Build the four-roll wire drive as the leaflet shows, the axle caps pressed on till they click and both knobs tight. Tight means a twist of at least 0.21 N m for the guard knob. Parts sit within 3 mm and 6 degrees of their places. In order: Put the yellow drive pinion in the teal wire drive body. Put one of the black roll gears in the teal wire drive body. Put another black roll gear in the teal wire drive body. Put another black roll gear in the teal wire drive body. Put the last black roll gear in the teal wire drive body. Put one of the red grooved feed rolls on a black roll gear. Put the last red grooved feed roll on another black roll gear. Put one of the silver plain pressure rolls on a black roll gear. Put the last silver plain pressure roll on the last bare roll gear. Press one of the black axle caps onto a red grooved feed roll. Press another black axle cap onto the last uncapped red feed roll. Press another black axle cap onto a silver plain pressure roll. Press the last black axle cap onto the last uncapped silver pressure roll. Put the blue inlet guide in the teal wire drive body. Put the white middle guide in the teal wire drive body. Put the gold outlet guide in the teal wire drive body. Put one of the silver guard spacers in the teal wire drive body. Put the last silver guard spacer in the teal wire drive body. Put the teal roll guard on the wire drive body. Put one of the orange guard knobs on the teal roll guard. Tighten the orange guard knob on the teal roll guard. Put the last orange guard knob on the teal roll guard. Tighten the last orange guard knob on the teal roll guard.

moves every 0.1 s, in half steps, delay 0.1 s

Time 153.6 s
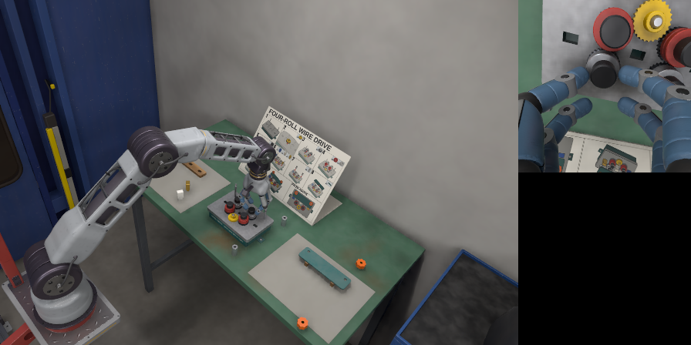C540 R521765514500600500413500549028t518478647i518521646m482522647r482478647e447671466

hold
R498482506m500501500r500499500
R496464517501502498500
R490450544505506496500
R485448569511510495500
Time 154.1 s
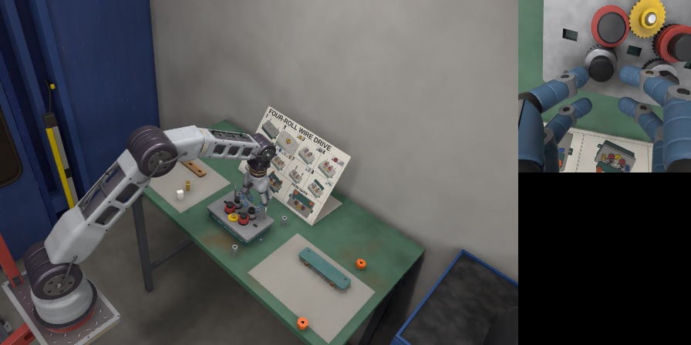C540 R521762516500600500413500549029t518478647i518522646m482522647r482478647e446671466

R479456594515514491500
R476466609519518489500
R473476618522520485500
R473482618524522482500
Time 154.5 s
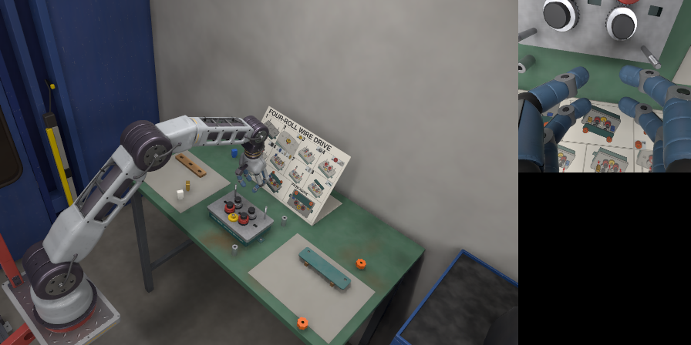C540 R517753534507599509418500558029t518478647i518522646m482522647r482477647e441670471

R473486618525522480500
R473488618525524480500
R471490620524524478500
R470492622523526477500
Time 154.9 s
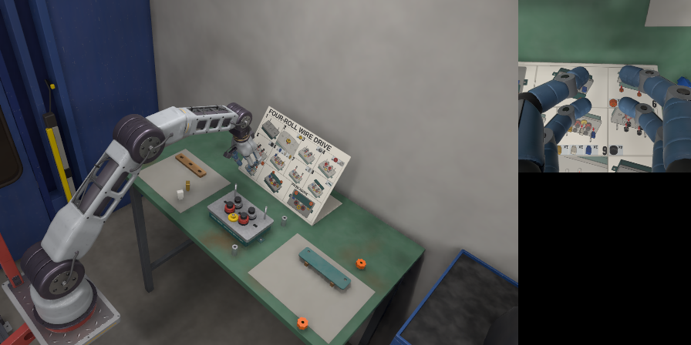C540 R513749559522595522429500570029t518478647i518522646m482522647r482477647e435670478

R470498622521524475500
R471506620521524475500
R473516618518522476500
R474528617515520477500
